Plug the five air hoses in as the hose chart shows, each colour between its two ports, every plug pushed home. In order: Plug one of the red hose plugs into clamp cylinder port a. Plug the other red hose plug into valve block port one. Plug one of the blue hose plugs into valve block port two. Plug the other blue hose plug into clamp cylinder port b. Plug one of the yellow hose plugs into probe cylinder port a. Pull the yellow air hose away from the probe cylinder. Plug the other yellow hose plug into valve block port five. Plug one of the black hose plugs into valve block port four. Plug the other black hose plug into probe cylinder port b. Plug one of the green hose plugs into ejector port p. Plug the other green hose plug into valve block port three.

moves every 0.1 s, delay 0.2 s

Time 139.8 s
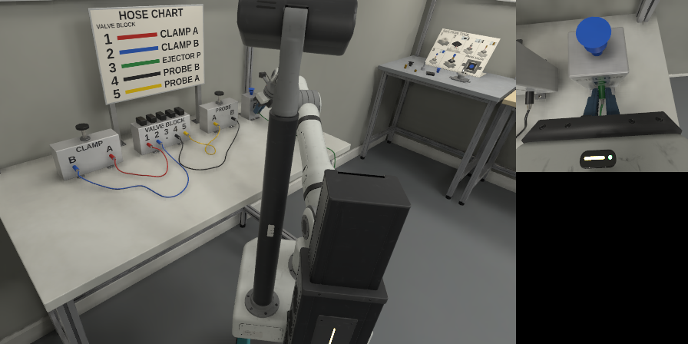C533 R501655618461584538570500572012e540599505

hold
hold
R500499499
hold
hold
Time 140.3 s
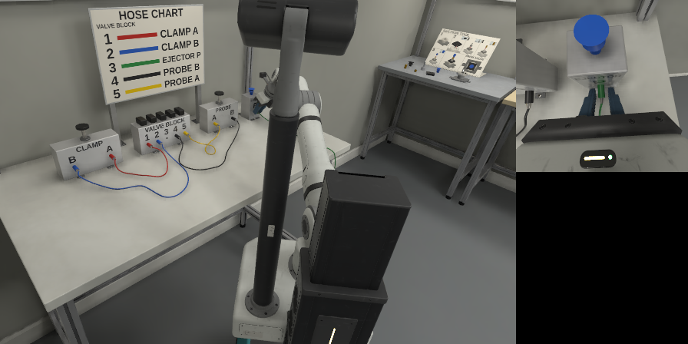C533 R501656618461584537570501572027e540599505

R501498499
R503494497
R506489494
R511483489
R517479484500500500540
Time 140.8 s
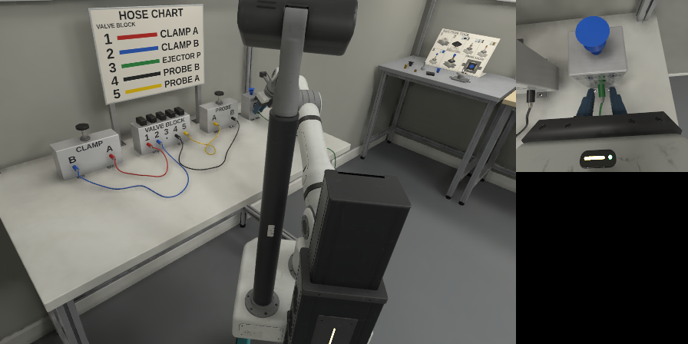C533 R502654617461584537570501572028e541598504

R526479477500500500540
R534483471500500500540
R542490465500500500540
R547496462500500499540
R549499460500500499540
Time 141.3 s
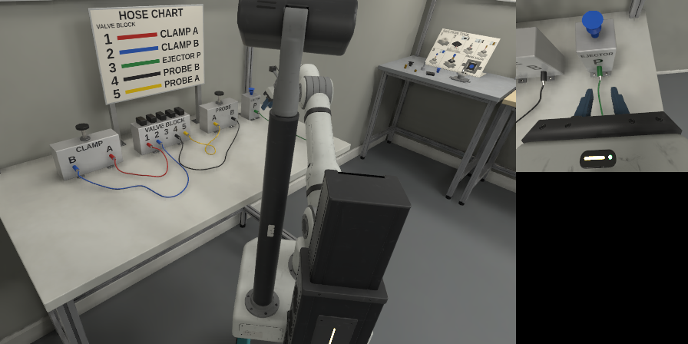C533 R513645607461584537570501572037e547583494

R549500460499500500540
R550500460499499500536
R550501460500499500500
R549501460501499501500
R549500460502498502500
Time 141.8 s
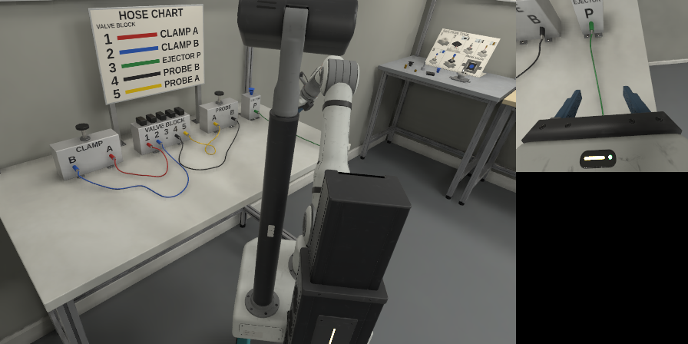C533 R540644586461584538570500572082e558566476

R549500460503496503500
R549500460503496504500
R548501461503496504500
R548501461504496504500
R549501460504495505500
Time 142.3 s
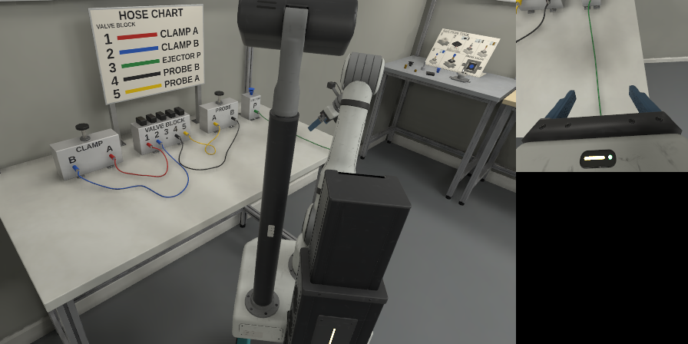C533 R567644565455580540566500575100e568559460

R549502461504495505500
R548508462504495506500
R545516463504495506500
R541528467504495506500
R535540472504495506500
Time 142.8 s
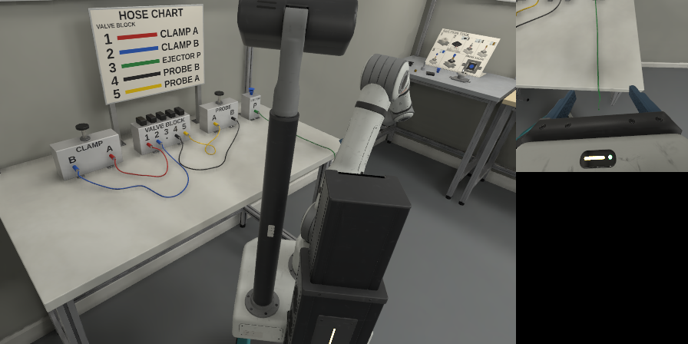C533 R593645544444571542560500580100e579558453

R526550480504495507500
R516557487504495506500
R507561494503495506500
R502562499503495506500
R499563501503495506500
